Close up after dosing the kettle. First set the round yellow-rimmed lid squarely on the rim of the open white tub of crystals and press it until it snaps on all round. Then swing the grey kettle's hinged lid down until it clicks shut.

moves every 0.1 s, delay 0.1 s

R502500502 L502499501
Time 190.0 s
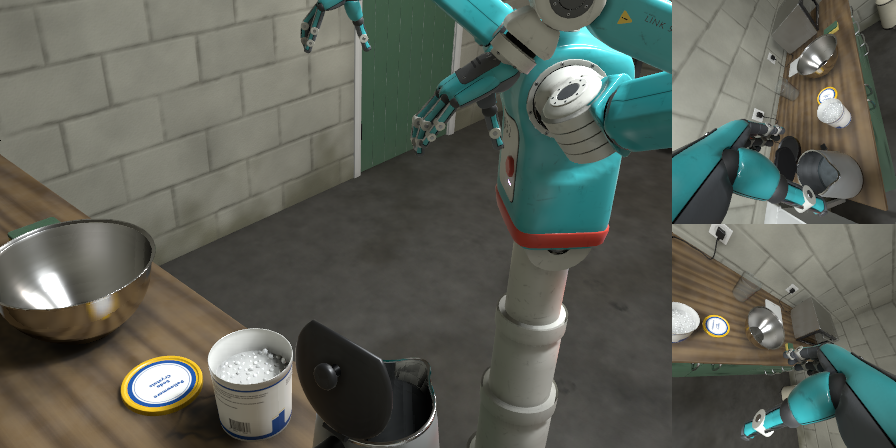C529 R501555472500600500400500500063t510492581i514569582m503570583r492570580l481569568e534536522 L531561404500600500600500500063t510508581i514431582m503430583r492430580l481431568e597547398

R500494510500501500500
R498486523500502501500
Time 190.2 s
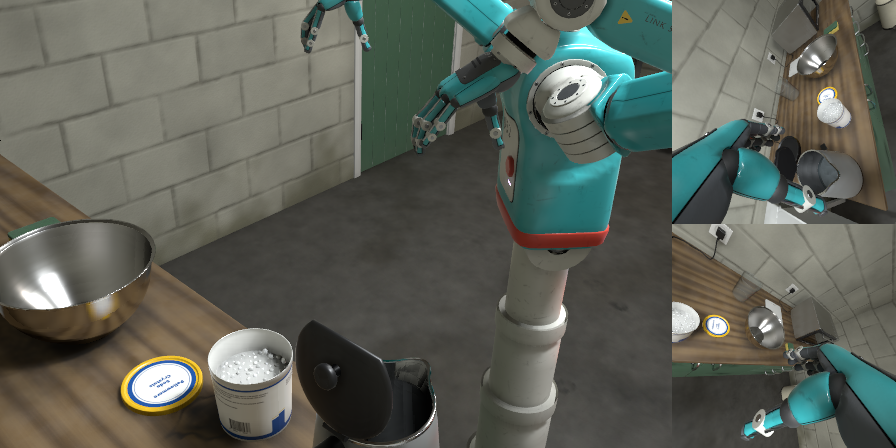C529 R501554473500600500400500500063t510492581i514569582m503570583r492570580l481569568e534536522 L531561404500600500600500500063t510508581i514431582m503430583r492430580l481431568e597547398

R496480532500503501500 L501500502
R496479535500503501500
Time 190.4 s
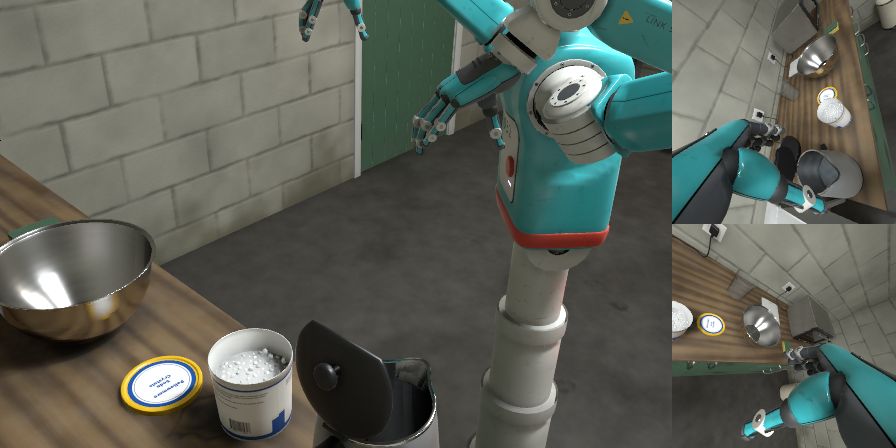C529 R500550480499600500400499503063t510492581i514569582m503570583r492570580l481569568e535535527 L531561404500600500600500501063t510508581i514431582m503430583r492430580l481431568e597547398

R498484526
R500493512500501500500
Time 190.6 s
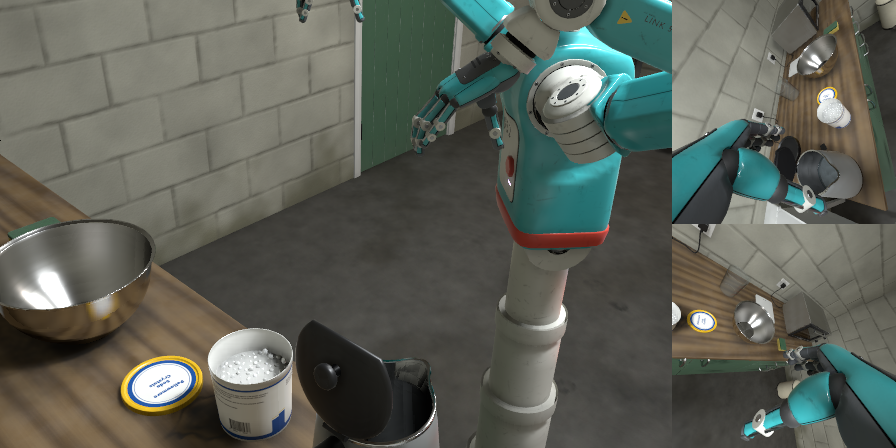C529 R499546486499600500400499504063t510492581i514569582m503570583r492570580l481569568e537534530 L531561404500600500600500500063t510508581i514431582m503430583r492430580l481431568e597547398

R501498503
hold
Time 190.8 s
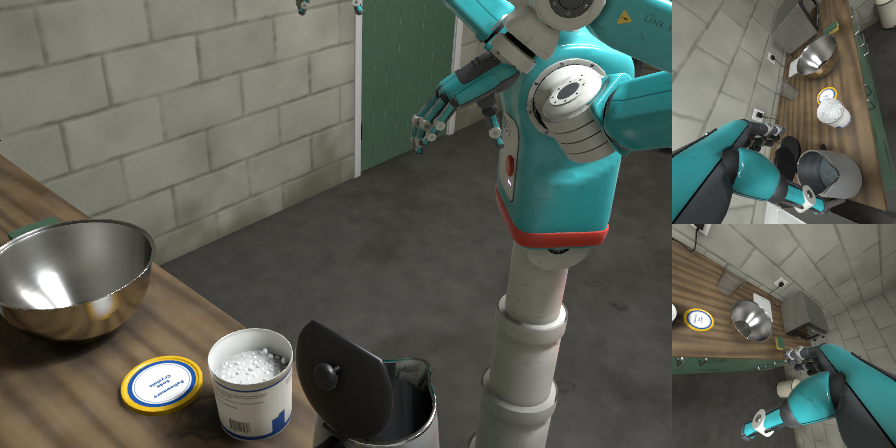C529 R499546486499600500400499504063t510492581i514569582m503570583r492570580l481569568e537534530 L531561404500600500600500500063t510508581i514431582m503430583r492430580l481431568e597547398

hold
hold
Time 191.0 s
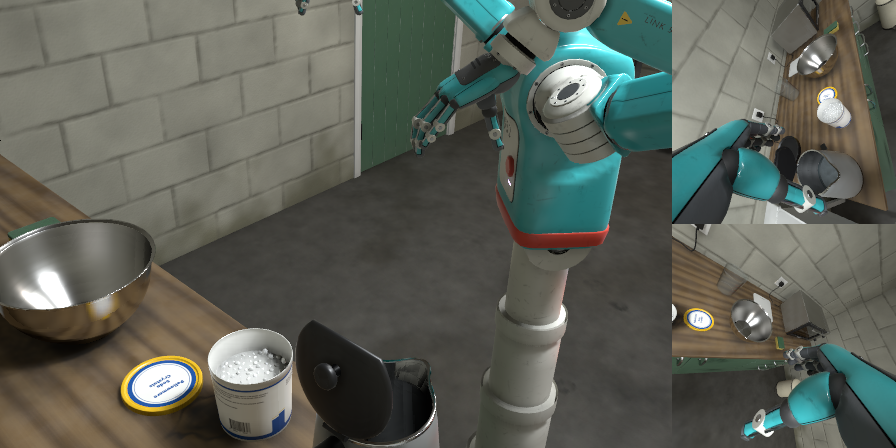C529 R499546486499600500400499505063t510492581i514569582m503570583r492570580l481569568e537534530 L531561404500600500600500500063t510508581i514431582m503430583r492430580l481431568e597547398

hold
R503500503
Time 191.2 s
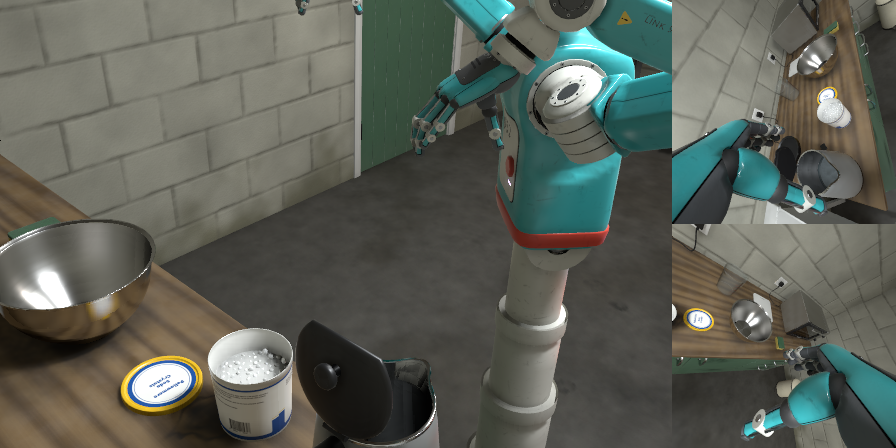C529 R499546486499600500400499505063t510492581i514569582m503570583r492570580l481569568e537534530 L531561404500600500600500500063t510508581i514431582m503430583r492430580l481431568e597547398

R503500503
hold
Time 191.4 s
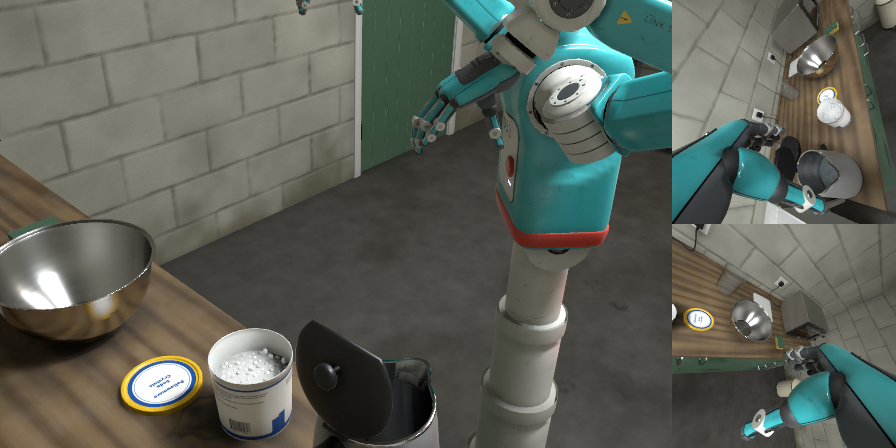C529 R499546487499600500400499504063t510492581i514569582m503570583r492570580l481569568e537534530 L531561404500600500600500500063t510508581i514431582m503430583r492430580l481431568e597547398

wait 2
L501499501
L498498499500499502500
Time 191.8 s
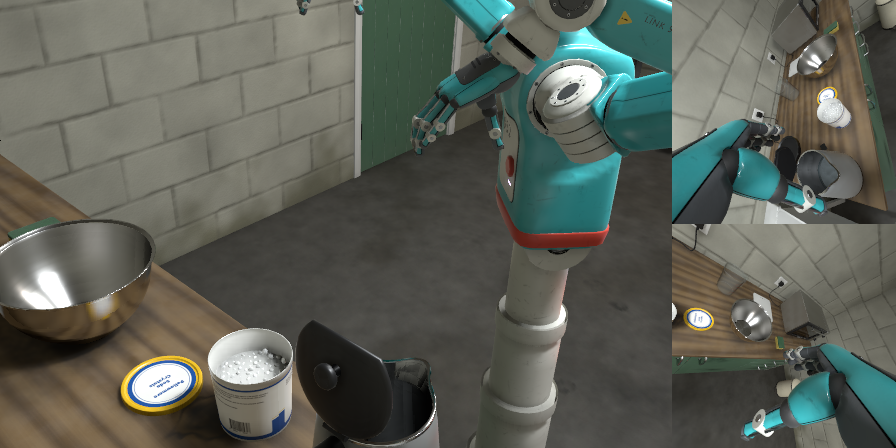C529 R499546487499600500400499504063t510492581i514569582m503570583r492570580l481569568e537534530 L531561404500600500600500500063t510508581i514431582m503430583r492430580l481431568e597547398

L493497494499498505500e493505495
L488496490499497508500e489510491
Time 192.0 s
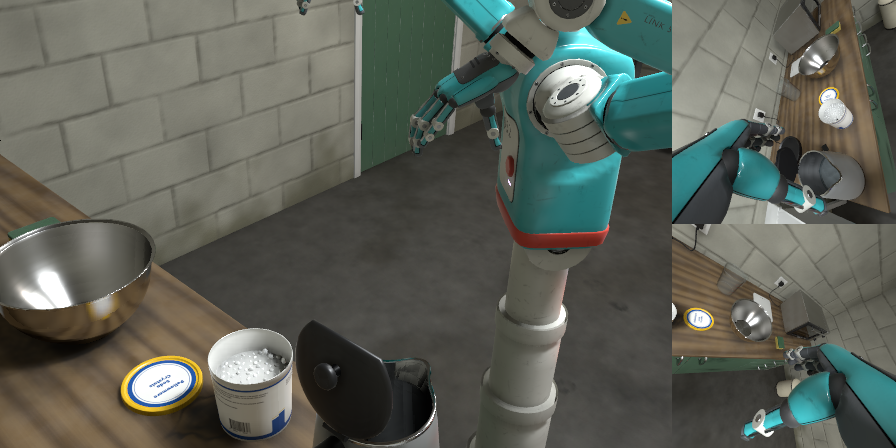C529 R499546487499600500400499505063t510492581i514569582m503570583r492570580l481569568e537534530 L529560402497600500600503502063t510508581i514431582m503430583r492430580l481431568e596547398

L483494486500496510500e486512489
L478493482500494512500e482514488
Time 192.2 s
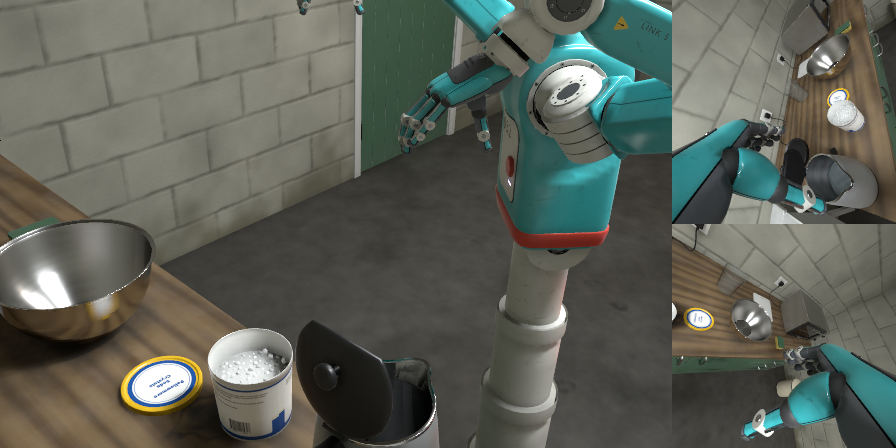C529 R499546487499600500400499504063t510492581i514569582m503570583r492570580l481569568e537534530 L525559399490599500599510505063t510508581i514431582m503430583r492430580l481431568e594550395

L474493478500492514500e479517488
L470494476501491515500e474521488
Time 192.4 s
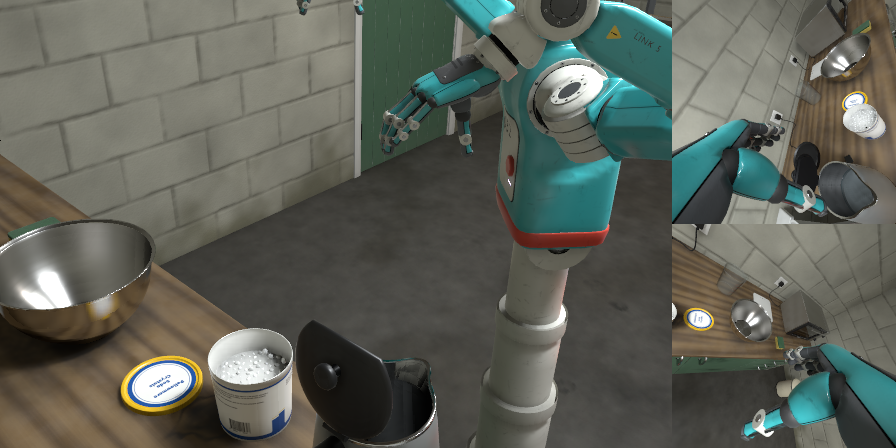C529 R499546487499600500400499504063t510492581i514569582m503570583r492570580l481569568e537534530 L519558394480598499597520510063t510508581i514431582m503430583r492430580l481431568e590554393

L467495474502489516500e471523489
L464497473503487517500e467525491
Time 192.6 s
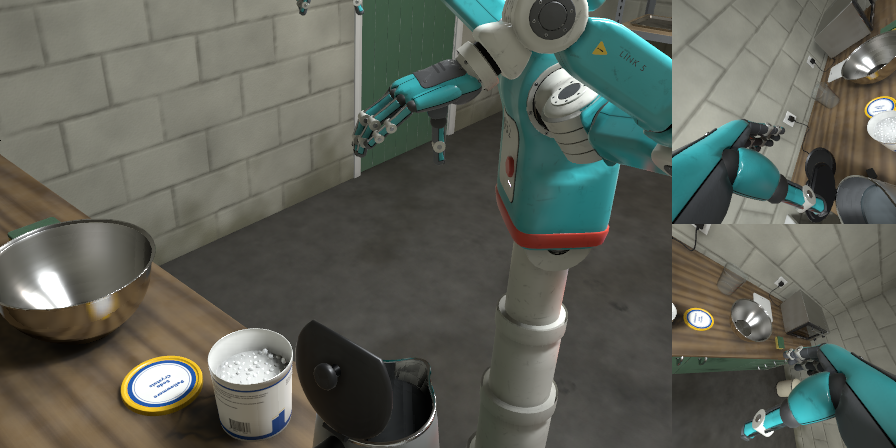C529 R499546487499600500400499505063t510492581i514569582m503570583r492570580l481569568e537534530 L511557389469595499594530518063t510508581i514431582m503430583r492430580l481431568e584558391

L460499473504486517500
L458504475506485515500
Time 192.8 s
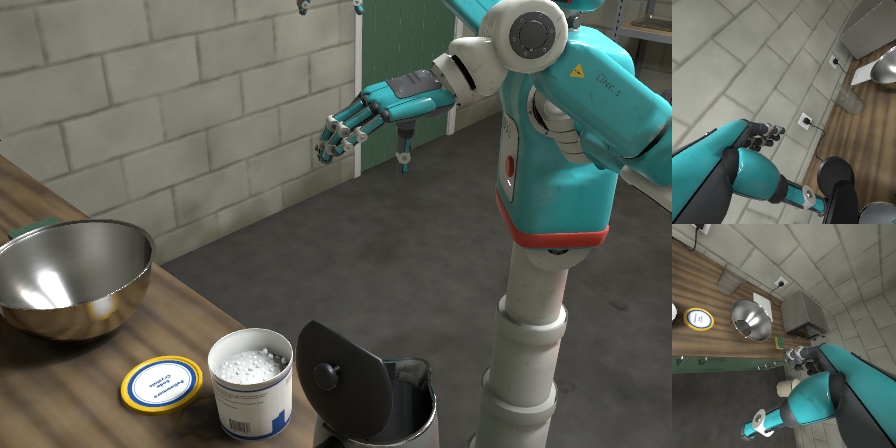C529 R499546487499600500400499504063t510492581i514569582m503570583r492570580l481569568e537534530 L502556383458591498587541528063t510508581i514431582m503430583r492430580l481431568e576564389

L456510478506485514500e454528503
L454515483506484512500e456525510
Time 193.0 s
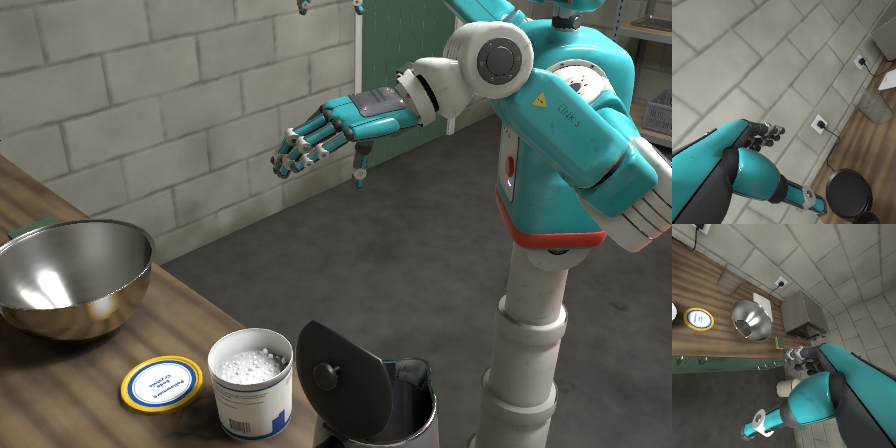C529 R499546487499600500400499504063t510492581i514569582m503570583r492570580l481569568e537534531 L492558377449586498579547540063t510508581i514431582m503430583r492430580l481431568e566570390

R502499502 L453519490506484510500e453523516
L453524499505485507500e452522522
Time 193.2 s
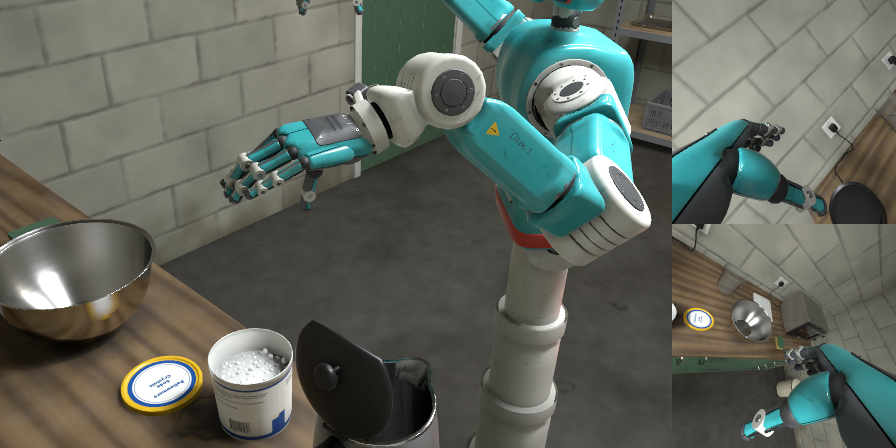C529 R499546487499600500400499504063t510492581i514569582m503570583r492570580l481569568e537534531 L479564374443582495568551553063t510508581i514431582m503430583r492430580l481431568e557575393

L453527509504487504500e453520529
L454528520502489502500e455516534
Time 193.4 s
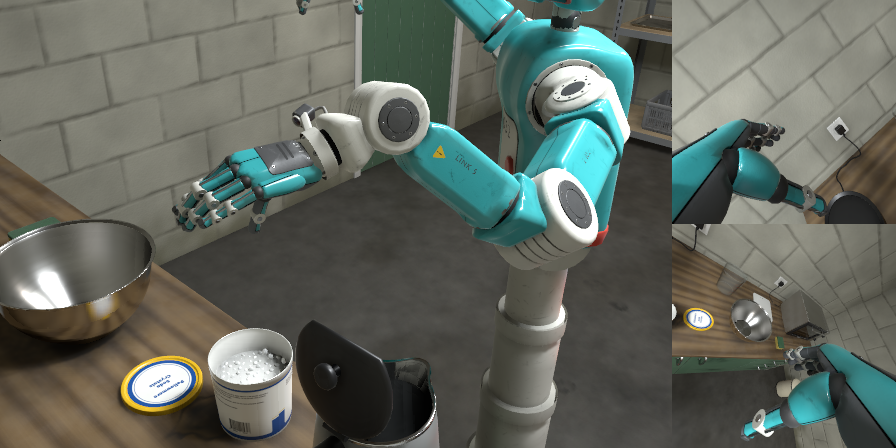C529 R499546487499600500400499505063t510492581i514569582m503570583r492570580l481569568e537534531 L471568376441581493563551559063t510508581i514431582m503430583r492430580l481431568e547579399

L457529530500491500500e459513538
L460527539497493499500e462509542
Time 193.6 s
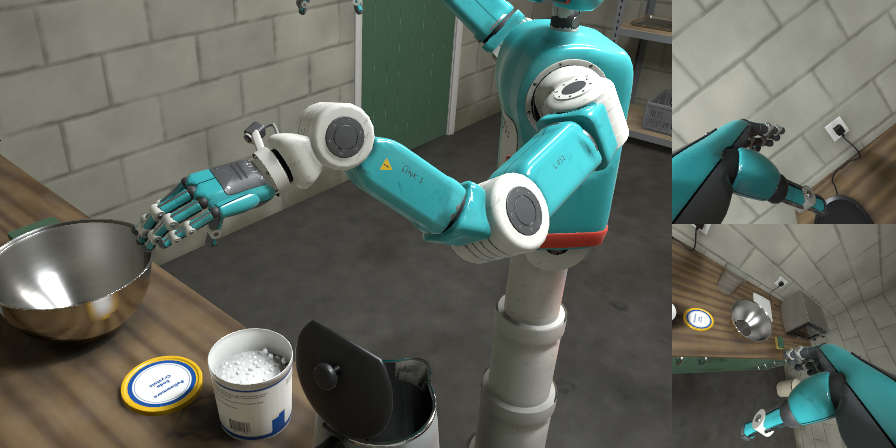C529 R499546487499600500400499505063t510492581i514569582m503570583r492570580l481569568e537534531 L461575381442581490559550564063t510508581i514431582m503430583r492430580l481431568e539582406

L464524546495495498500e467505544
L469520552494498498500e472501544
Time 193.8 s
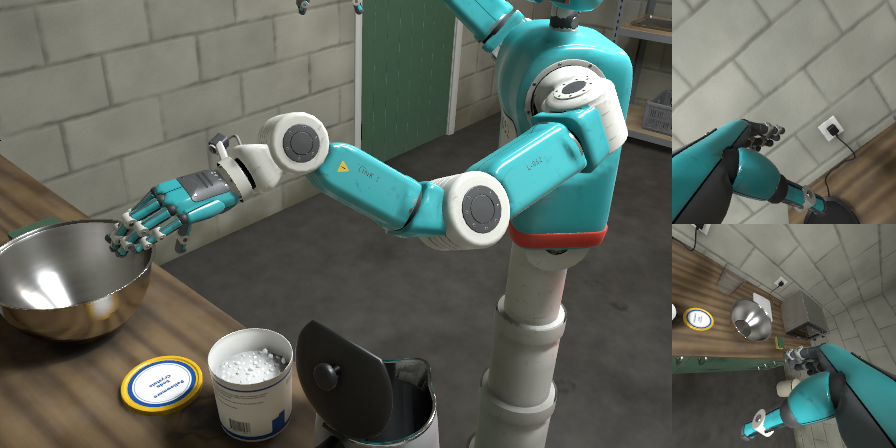C529 R499546487499600500400499504063t510492581i514569582m503570583r492570580l481569568e537534531 L453580390444581485557551564063t510508581i514431582m503430583r492430580l481431568e532584415

L474516556493500497500e478498545
L479511558491502498500e482496543
